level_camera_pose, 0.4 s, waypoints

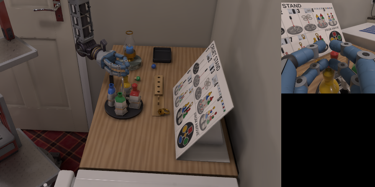R -64 662 990, 74 5 -67, -67 1 -74, 4, tips 18 -11 147, 18 10 147, -18 7 148, -18 -6 148. Base. Camera 827, 0 62 78, 100 0 0
R484666497574505433433501426004t500500500i500500500m500500500r500500500 B500500500

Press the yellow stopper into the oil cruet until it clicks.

R484668497573505432432501427000t500519491i500475487m500475485r500524485 B499499500
